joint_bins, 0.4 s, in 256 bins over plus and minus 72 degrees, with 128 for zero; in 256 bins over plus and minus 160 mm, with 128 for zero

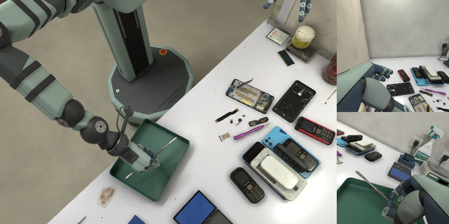R joints 145 60 -1 104 -1 -3 -38, 524 -365 61, 13 41 -90, 99 -14 8, 0, tips 15 30 90, 16 43 92, 5 36 57, -9 35 51. L joints 140 59 47 121 29 7 4, 532 154 240, 19 -73 -66, -97 -26 1, 81, tips 13 10 103, 18 -89 104, 3 -89 105, -11 -90 102. Torso joints 623. Camera 725 -434 803, -34 25 -91, 70 71 -7

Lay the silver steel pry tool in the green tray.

117 127 133 125 124 130 128 0 128 128 128 128 128 128 128 128 128 128 128 128 128 128 128 128 128 128 128 255 128 128 128 128 128 128 128 128 128 128 128 128 128
